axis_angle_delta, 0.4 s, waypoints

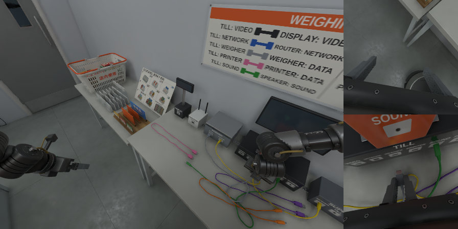R 420 -401 43, 29 -28 -91, -71 -71 0, 16. L 414 424 137, 41 -7 -91, -17 -98 0, 110. Base. Head 0 42. Camera 134 0 682, 74 0 -67, 0 -100 0

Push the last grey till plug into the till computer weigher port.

right position: 0.5 -0.4 0.1; rotation: 0.75 -0.37 0.54 0.1; gripper: 0.0
left position: 0.0 0.0 0.0
base: 0.0 0.0 0.0
